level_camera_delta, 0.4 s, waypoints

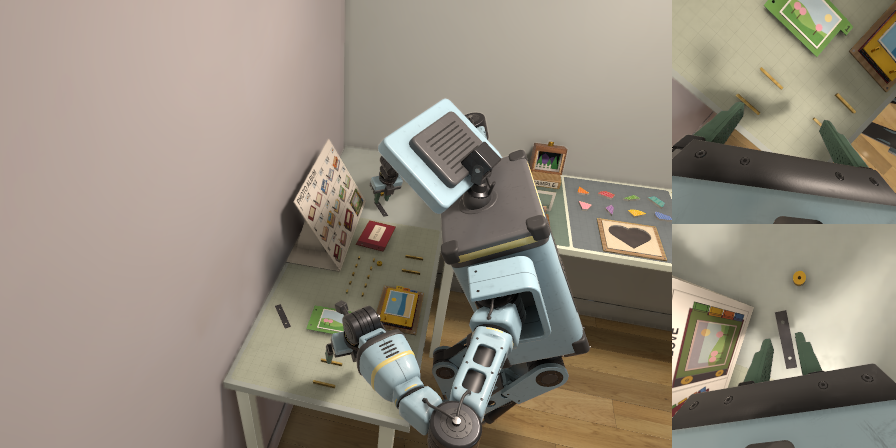R 176 1172 1670, -11 95 30, 94 1 33, 32. L 37 1108 873, -10 94 34, 97 1 26, 106. Base. Camera 1222, 0 61 79, 100 0 0

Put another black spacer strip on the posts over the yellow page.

R500537500500502500500 L500500500
